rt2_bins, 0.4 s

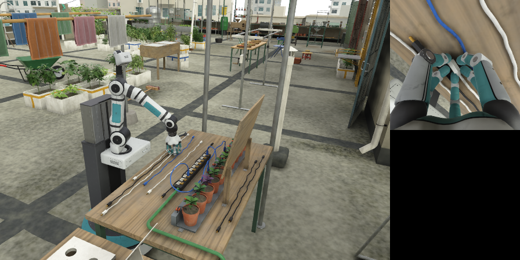R 400 154 17, 0 17 -99, -1 -99 -17, 26, tips 0 -25 147, 18 -6 147, 11 15 146, -12 16 146, -18 -6 147. Base. Camera 1269 -1428 983, -38 83 -40, 91 42 3

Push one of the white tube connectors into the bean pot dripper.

0 128 128 128 128 128 128 210 128 128 128 123 130 128 129 130 127 128 128 127 128 128 128 128 128 128
